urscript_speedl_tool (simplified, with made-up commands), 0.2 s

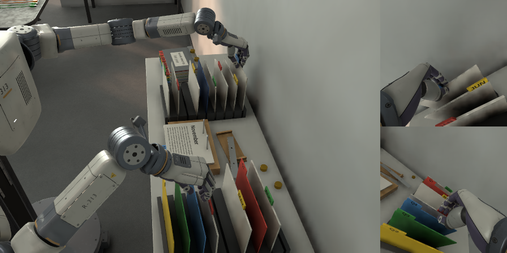R 15 618 490, 17 98 3, 97 -17 17, 10, tips 15 34 124, 21 59 126, 4 59 125, -12 60 121, -28 62 109. L 191 641 1107, 18 98 3, -97 18 -14, 0, tips 15 -39 124, 21 -52 125, 5 -52 125, -13 -52 122, -28 -54 110. Base. Camera 818, 0 65 76, 100 0 0

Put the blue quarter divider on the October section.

right: speedl(in_tool([0.000, 0.000, 0.000, 0.00, 0.00, 0.00]), a=5)
right: rq_move(228)
right: set_thumb([0.000, 0.000, 0.000])
right: set_index([0.000, 0.000, 0.000])
right: set_middle([0.000, 0.000, 0.000])
right: set_ring([0.000, 0.000, 0.000])
right: set_little([0.000, 0.000, 0.000])
left: speedl(in_tool([0.076, -0.006, -0.203, 0.33, -0.09, 0.21]), a=5)
left: rq_move(255)
left: set_thumb([0.000, 0.000, 0.000])
left: set_index([0.000, 0.000, 0.000])
left: set_middle([0.000, 0.000, 0.000])
left: set_ring([0.000, 0.000, 0.000])
left: set_little([0.000, 0.000, 0.000])
set_base([0.000, 0.000, 0.00])
